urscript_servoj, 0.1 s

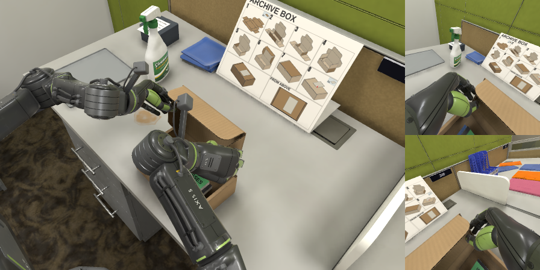R joints 84 33 -65 115 38 -109 140, 553 -124 191, 60 38 -70, 46 -88 -8, 11, tips 17 37 124, 21 66 127, 4 60 126, -12 54 120, -27 54 109. L joints 84 25 -65 111 36 -111 140, 554 76 192, 59 -41 -70, -50 -86 8, 11, tips 18 -35 124, 21 -65 127, 4 -57 126, -13 -54 121, -27 -53 109. Torso joints 229. Base. Camera 199 -419 781, 45 47 -76, 73 -68 1
servoj([1.4694, 0.5715, -1.1411, 2.0000, 0.6652, -1.9050, 2.4520]) # right
rq_move(227) # right
set_thumb([0.017, 0.037, 0.124]) # right
set_index([0.021, 0.066, 0.127]) # right
set_middle([0.004, 0.060, 0.126]) # right
set_ring([-0.012, 0.054, 0.120]) # right
set_little([-0.027, 0.054, 0.109]) # right
servoj([1.4630, 0.4367, -1.1394, 1.9393, 0.6213, -1.9349, 2.4497]) # left
rq_move(226) # left
set_thumb([0.018, -0.035, 0.124]) # left
set_index([0.021, -0.065, 0.127]) # left
set_middle([0.004, -0.057, 0.126]) # left
set_ring([-0.013, -0.054, 0.121]) # left
set_little([-0.027, -0.053, 0.109]) # left
set_torso([0.229])
set_base([0.000, 0.000, 0.0000])

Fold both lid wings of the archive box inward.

servoj([1.4710, 0.5251, -1.1640, 2.0079, 0.6369, -1.9270, 2.4843]) # right
rq_move(198) # right
set_thumb([0.016, 0.026, 0.124]) # right
set_index([0.021, 0.069, 0.125]) # right
set_middle([0.004, 0.069, 0.125]) # right
set_ring([-0.012, 0.066, 0.121]) # right
set_little([-0.027, 0.066, 0.109]) # right
servoj([1.4711, 0.3965, -1.1733, 1.9491, 0.5979, -1.9467, 2.4925]) # left
rq_move(197) # left
set_thumb([0.017, -0.025, 0.124]) # left
set_index([0.021, -0.069, 0.125]) # left
set_middle([0.005, -0.068, 0.125]) # left
set_ring([-0.013, -0.062, 0.121]) # left
set_little([-0.027, -0.069, 0.109]) # left
set_torso([0.230])
